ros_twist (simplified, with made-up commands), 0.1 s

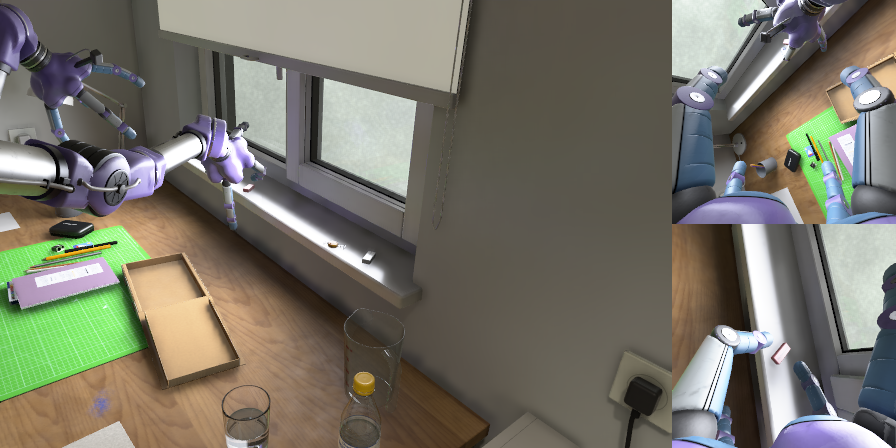R 935 44 47, 73 28 -62, 39 -92 5, 50, tips 0 -35 179, 146 0 157, 0 35 179, -146 0 157. L 659 207 237, 68 -7 -73, -24 -96 -14, 195, tips 0 110 179, 110 0 179, 0 -110 179, -110 0 179. Camera -98 -832 523, 80 44 -42, 50 -87 4

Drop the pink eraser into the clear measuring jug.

right_twist: {linear: {x: 0.033, y: -0.014, z: -0.025}, angular: {x: 0.20, y: -0.12, z: -0.21}}
right_gripper: {position: 0.050}
right_thumb: {thumb_x: 0.000, thumb_y: 0.000, thumb_z: 0.000}
right_index: {index_x: 0.000, index_y: 0.000, index_z: 0.000}
right_middle: {middle_x: 0.000, middle_y: 0.000, middle_z: 0.000}
right_ring: {ring_x: 0.000, ring_y: 0.000, ring_z: 0.000}
left_twist: {linear: {x: 0.000, y: 0.000, z: 0.000}, angular: {x: 0.00, y: 0.00, z: 0.00}}
left_gripper: {position: 0.195}
left_thumb: {thumb_x: 0.000, thumb_y: 0.000, thumb_z: 0.000}
left_index: {index_x: 0.000, index_y: 0.000, index_z: 0.000}
left_middle: {middle_x: 0.000, middle_y: 0.000, middle_z: 0.000}
left_ring: {ring_x: 0.000, ring_y: 0.000, ring_z: 0.000}
